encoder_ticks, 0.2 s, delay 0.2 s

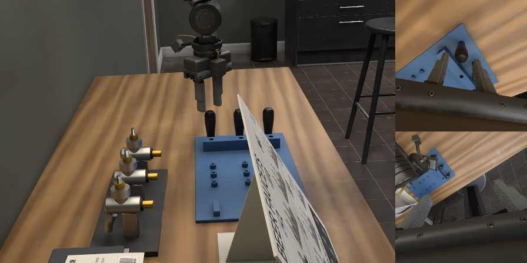R joints 150 -9 -132 96 -29 54 -157, 456 20 511, 0 0 -100, 0 -100 0, 110. L joints 81 24 -109 96 -68 -11 135, 491 184 106, 0 0 -100, -44 -90 0, 42. Torso joints 904. Camera 67 1291 552, 35 -85 -40, -93 -36 -5
3754,1946,550,3136,1719,2661,258,110,2965,2319,808,3135,1271,1927,3585,42,904

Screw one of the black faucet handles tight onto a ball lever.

3754,1947,550,3136,1719,2661,258,110,2930,2310,799,3093,1299,1909,3550,42,904
